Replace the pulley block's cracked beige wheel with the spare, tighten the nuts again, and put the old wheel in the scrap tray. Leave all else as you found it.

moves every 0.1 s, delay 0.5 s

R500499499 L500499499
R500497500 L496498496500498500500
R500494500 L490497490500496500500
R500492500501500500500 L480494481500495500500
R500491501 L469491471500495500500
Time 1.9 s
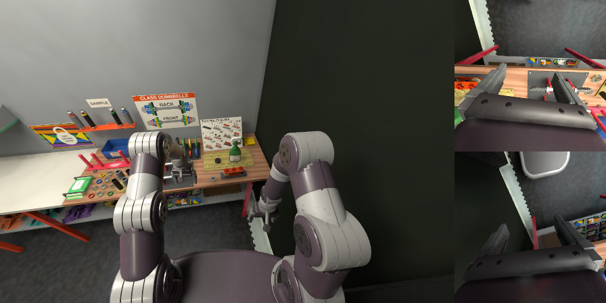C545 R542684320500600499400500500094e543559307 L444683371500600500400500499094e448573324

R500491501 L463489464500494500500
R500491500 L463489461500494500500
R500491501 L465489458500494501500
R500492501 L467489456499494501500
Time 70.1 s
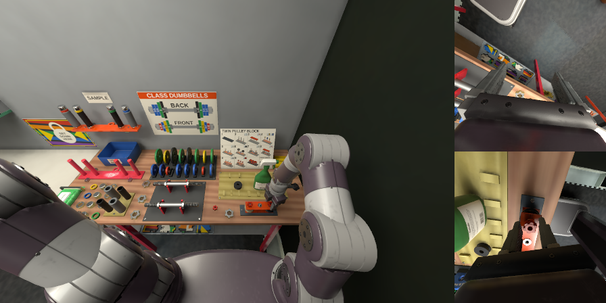C545 R556681337500600500523500403035e552561308 L400663285500600500410500457094e429543270

R500499499500553501500
R501499500500553500500
R501499500500554500500
R500500499500554501500
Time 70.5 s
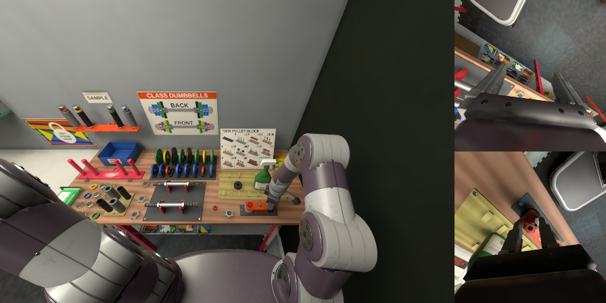C545 R556681337500600500444500417035e552561308 L400663285500600500410500457094e429543270

R500500499500554501500
R500499499500554500500
R500499500500554500500
R501500500500554501500
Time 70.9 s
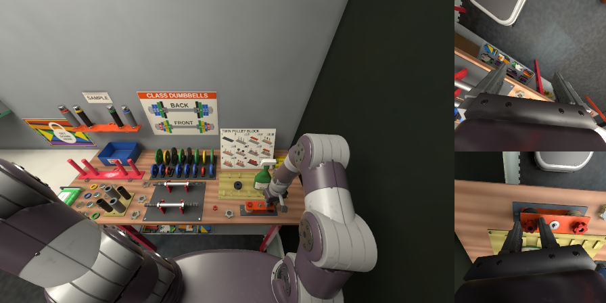C545 R555681337500600500401500485035e552561308 L400663285500600500410500457094e429543270

R501500499500554501500
R500499499500554500500
R500499499500554500500
R500499499500554500500
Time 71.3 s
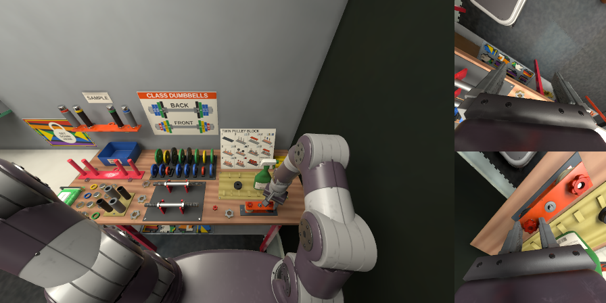C545 R555681337500600500423500563035e552561308 L400663285500600500410500457094e429543270

R501500500500554500500
R501500500501553500500
R500499499501551500500
R500499499500535500500
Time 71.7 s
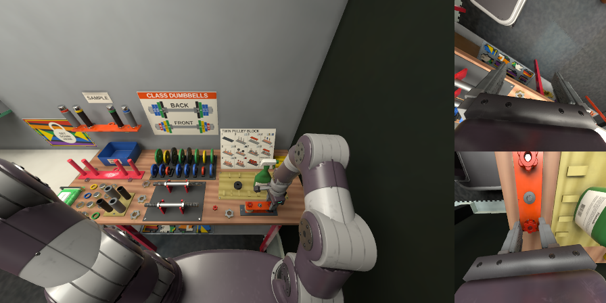C545 R555681337500600500494500600035e552561308 L400663285500600500410500457094e429543270

R500499499500518500500
hold
R501500500500501500500
R501500500
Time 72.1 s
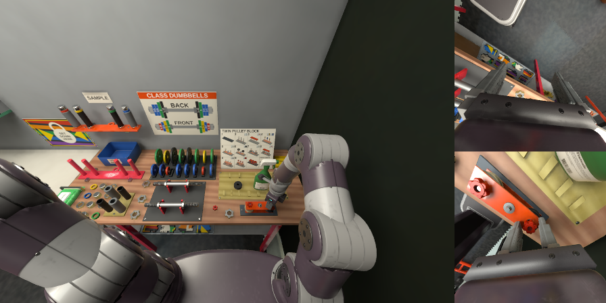C545 R556681337500600500570500572035e552561308 L400663285500600500410500457094e429543270

hold
R500499499500500500465
hold
hold
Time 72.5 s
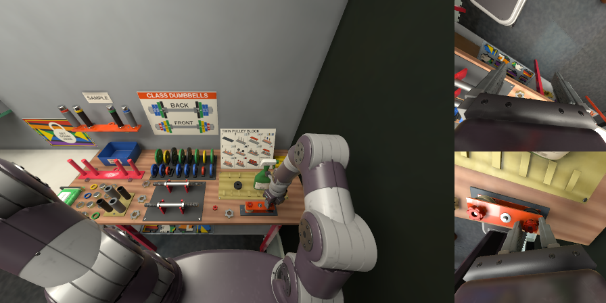C545 R555681337500600500590500543035e552561308 L400663285500600500410500457094e429543270

hold
R500499499500498501500
R500499499500488501500
R500499499500476500500
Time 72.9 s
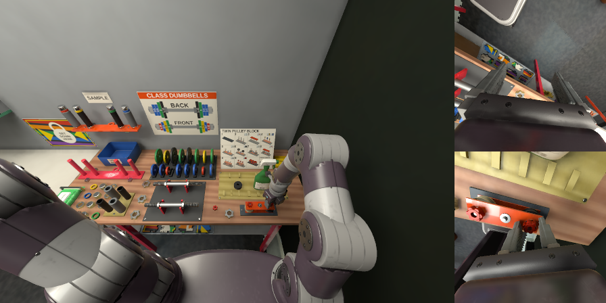C545 R555681337500600500590500543025e552561308 L400663285500600500410500457094e429543270

R500499499500462500500
R500499499500451500500
R500499499500446500500
R500499499500445500500
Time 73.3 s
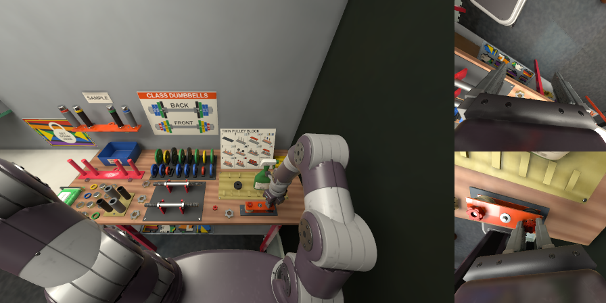C545 R555681337500600500590500544024e552561308 L400663285500600500410500457094e429543270

R501499499499446500500
R501499499499446500500
R501499499500445500500
R501499499500445499500
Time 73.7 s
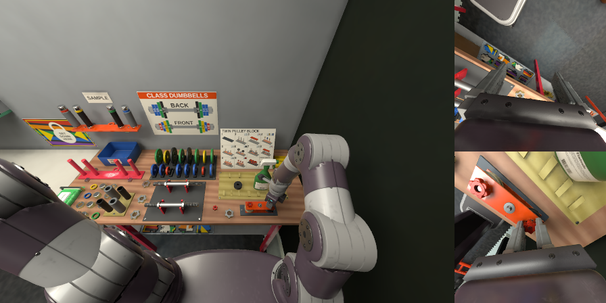C545 R555681337500600500554500584024e552561308 L400663285500600500410500457094e429543270

R501499499500445499500
R501499500500445499500
R501499500500445499500
R501499500500446499500
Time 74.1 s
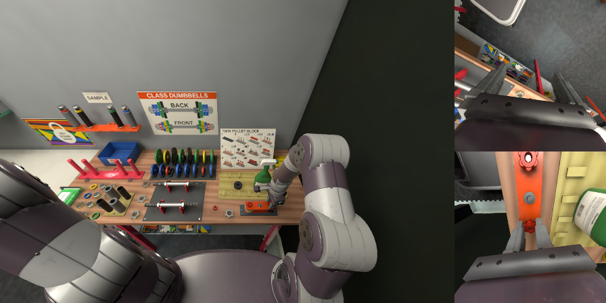C545 R555681337500600500473500596024e553561308 L400663285500600500410500457094e429543270

R501499500501446499500
R501499500501446499500
R501499500501446499500
R501499500501445499500
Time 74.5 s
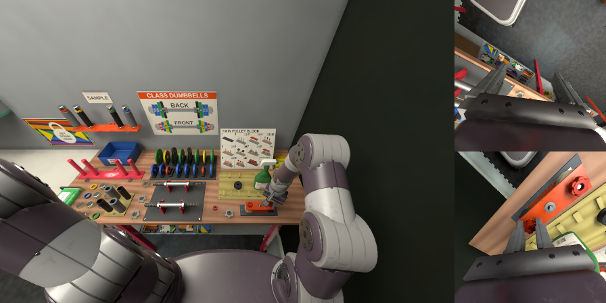C545 R555681337499600500410499544024e553561308 L400663285501600500410500457094e429543270

R501499500501445499500
R501499500501445500500
R501499500501446500500
R501499500501446499500
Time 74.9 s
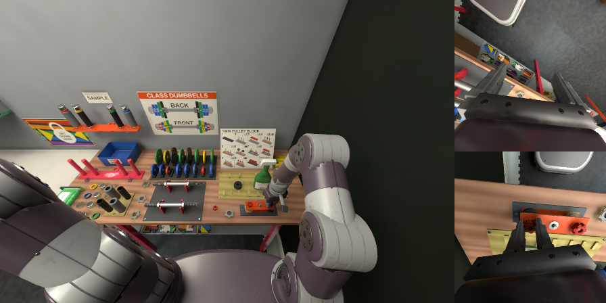C545 R555681337499600500407499464024e553561308 L400663285500600500410500457094e429543270

R500499500501446499500
R500499500501445500500
R500499500501445500500
R500499500501449500500
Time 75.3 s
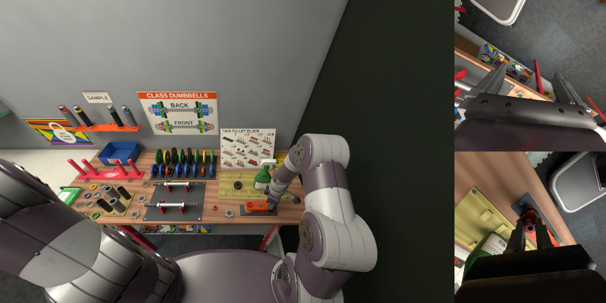C545 R555681337500600499466499406024e553561308 L400663285500600500410500457094e429543270

R500499500500469501500
R500499500500490501500
hold
hold
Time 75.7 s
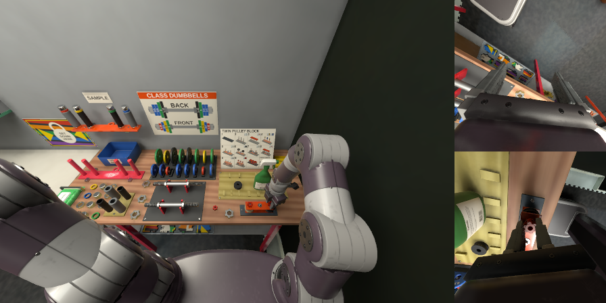C545 R555681337500600499546499411024e552561308 L400663285500600500410500457094e429543270

R500499500501511500511
R500499500501524500500
R500499500501538501500
R500500499500548501500
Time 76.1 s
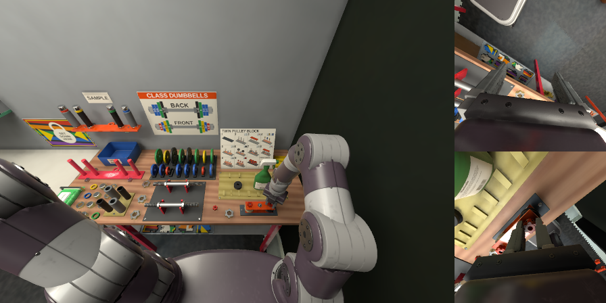C545 R555681337500600499583499444024e552561308 L400663285500600500410500457094e429543270

R501500499500553501500
R501500499500554500500
R500499499500554500500
R500499499500554500500
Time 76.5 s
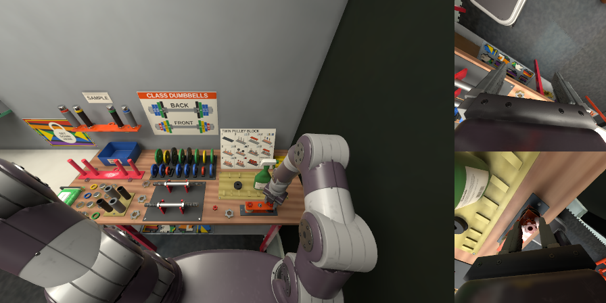C545 R555681338501600500571499430035e552561308 L400663285500600500410500457094e429543270

R500500499500554500500
R500500499500554501500
R500499500500554501500
R501499500500554500500
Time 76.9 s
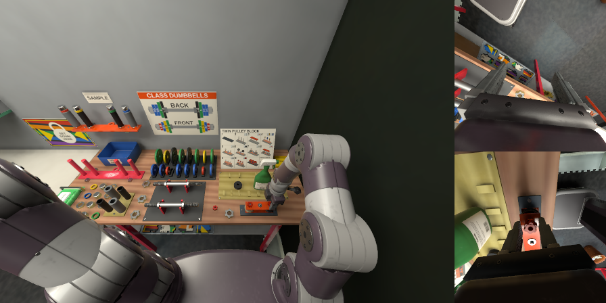C545 R556681337500600500501500400035e552561308 L400663285500600500410500457094e429543270

R501499499500553500500
R500500499500553501500
R500500499500554501500
R500499500500554500500
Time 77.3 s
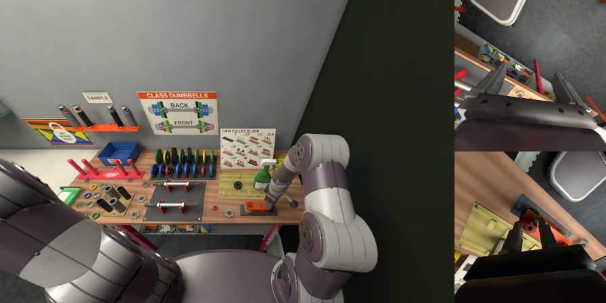C545 R555681337500600500427500432035e552561308 L400663285500600500410500457094e429543270

R501499500500554500500
R501499499500554500500
R500500499500553500500
R500500499500554501500e500498503 Le501500500
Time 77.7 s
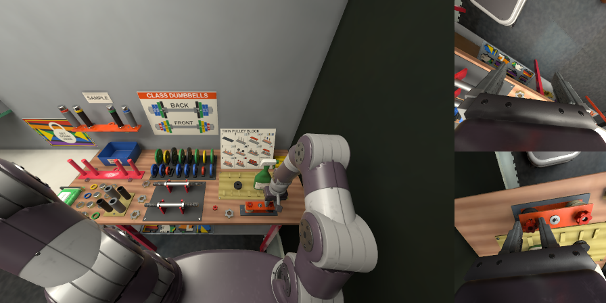C545 R555681337500600500400500508035e552561308 L400663285500600500410500457094e429543270

R500499499501554501500
R501499500500554500500
R500499500500554500500
R500499500500554500500
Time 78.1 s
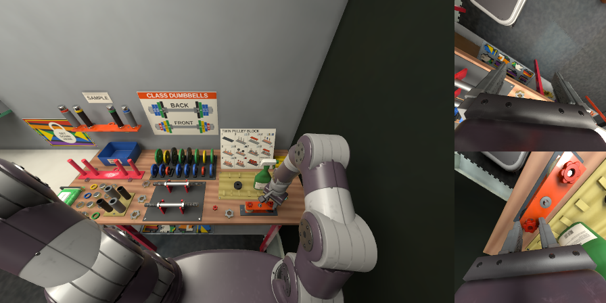C545 R556681337500600500438500579035e552561308 L400663285500600500410500457094e429543270

R500500499500554500500
R501500499500551500500
R501499499500535500500
R500499499501517500500
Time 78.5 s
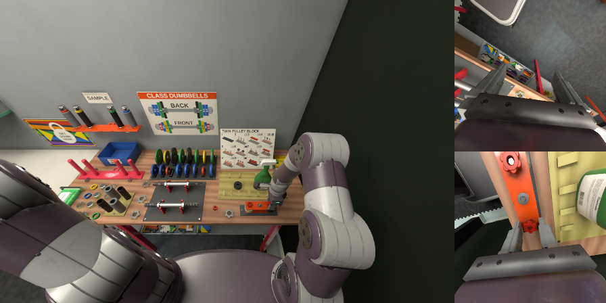C545 R555681337500600500517500599035e552561309 L400663285500600500410500457094e429544270

R500499499501506500500
hold
hold
R500500500500500500465
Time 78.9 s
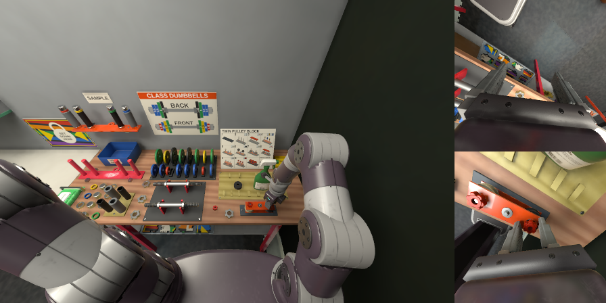C545 R555681337500600500583500556035e552561309 L400663285500600500410500457094e429544270

hold
hold
hold
R501499499500496500500
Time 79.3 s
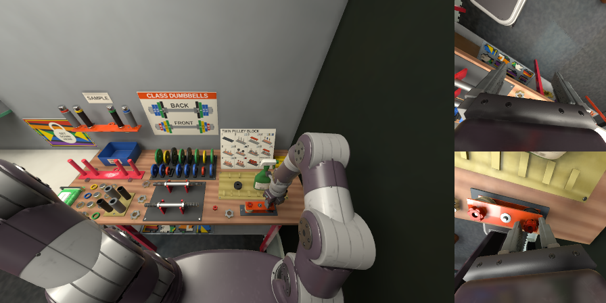C545 R555681337500600500591500542035e552561309 L400663285500600500410500457094e429544270

R501499499500478500500
R501499499500459500500
R501499499500451500500
R501499499500450500500
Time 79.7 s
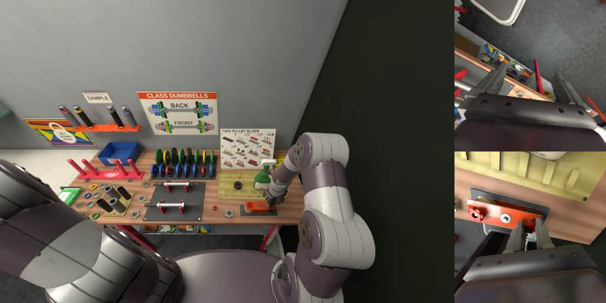C545 R555681337500600500591500541025e552561309 L400663285500600500410500457094e429544270

R501499500500450499500
R501499500500450499500
R501499500500449499500
R501499500500450500500
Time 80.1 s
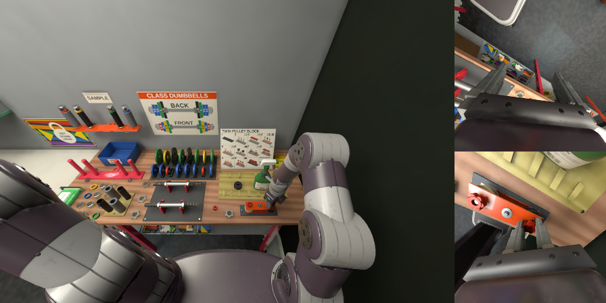C545 R555681337500600500573500569025e553561309 L400663285500600500410500457094e429544270

R501499500500449500500
R501499500501449499500
R501499500501449499500
R501498500500453500500
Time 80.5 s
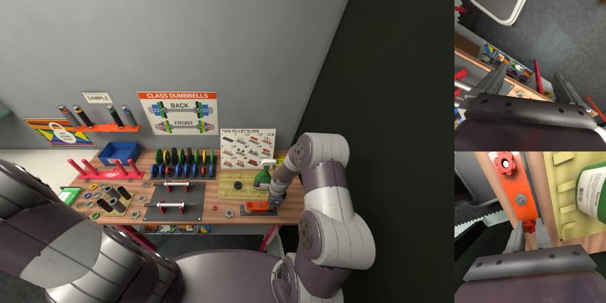C545 R555681337500600500504500600025e553561309 L400663285501600500410500457094e429544270

R501497500500472500500
R500496499500490500500
R500497499
hold
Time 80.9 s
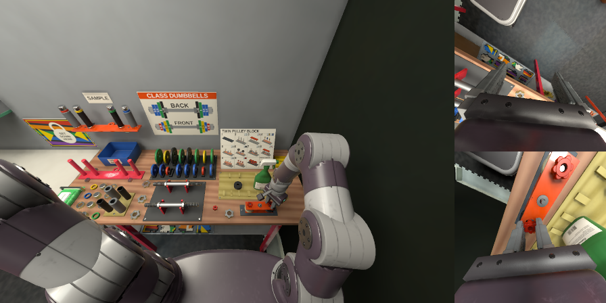C545 R555681337500600500433500574025e553561309 L400663285500600500410500457094e429544270

hold
R503493499500506500500
R507488499500512500500
R517490497500515500500
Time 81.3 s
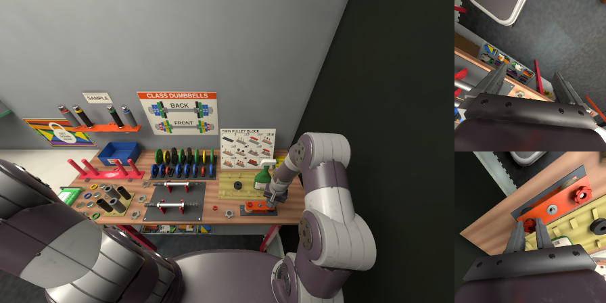C545 R555680337500600500407500537025e552560308 L400663285500600500410500457094e429544270

R528496495500517500500
R539504494500519500500
R546510493500520499500
R549514493500520499500
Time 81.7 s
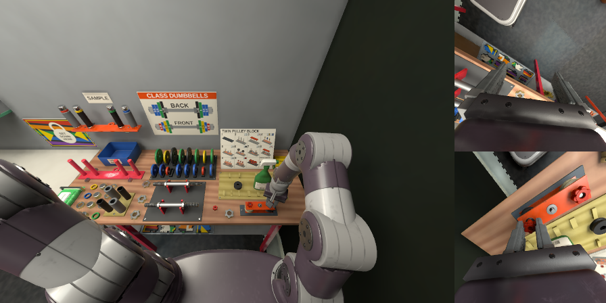C545 R556679337500600500409500541025e553559307 L400663285500600500410500457094e429544270

R547518493500519499500
R541525493500519499500
R533530494500519499500
R521529497500519499500
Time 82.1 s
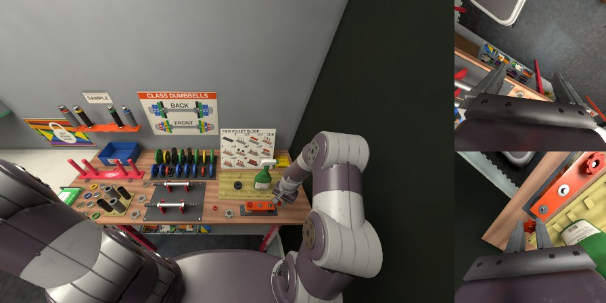C545 R567677336499600500422499562025e560559305 L400663285501600500410501457094e429544270

R509525498500518499500
R502518499501512499500
R500510499501505499500
hold
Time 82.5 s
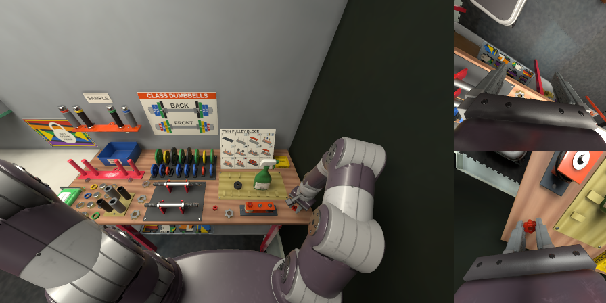C545 R587685333499600500444499583025e573566307 L400663285501600500410501457094e429544270

R500501499
hold
hold
R500500499500500500513
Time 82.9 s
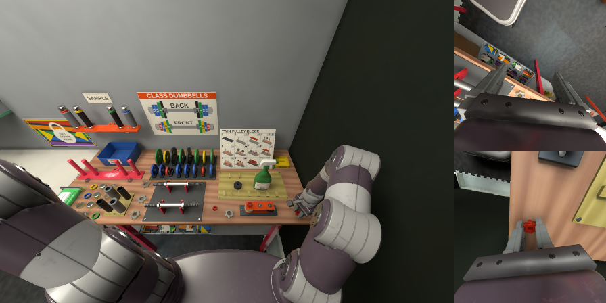C545 R592697332499600500466500594025e579575311 L400663285500600500410500457094e429544270

hold
hold
R500500500
R500495500500501500500
R500487500
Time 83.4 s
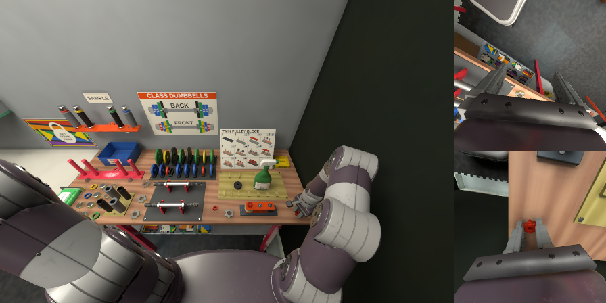C545 R593697332500600500467500594025e580576312 L400663285500600500410500457094e429544270

R495477500500502500500
R486467500500504500500
R474465502500506500500
R461471503500507501500
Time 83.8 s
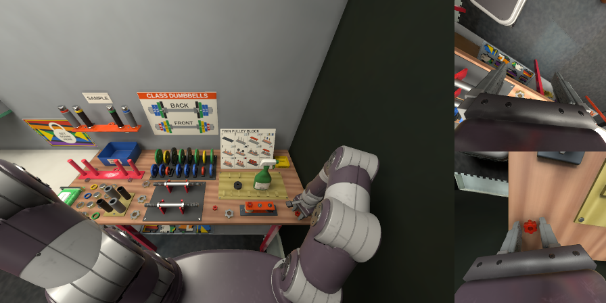C545 R592698332500600500467500594038e580576312 L400663285500600500410500457094e429544270

R453478503500507501500
R450483503499506501500
R448488504499506501500
R447492504500507501500
